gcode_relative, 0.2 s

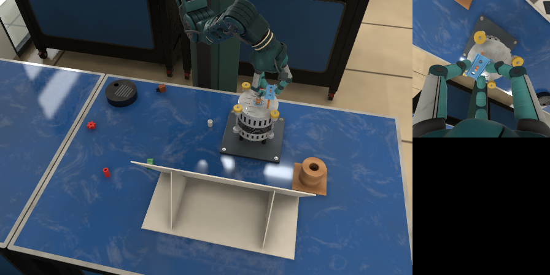R 51 536 221, -6 5 -100, 71 -70 -8, 28, tips 0 -30 153, 16 9 149, -16 9 149. Base. Camera 614 1116 981, -33 -53 -78, -84 54 -1

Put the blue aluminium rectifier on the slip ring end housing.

G91 G1 X0.0 Y0.1 Z-18.6 A0.0 B0.0 C0.0 S12.8
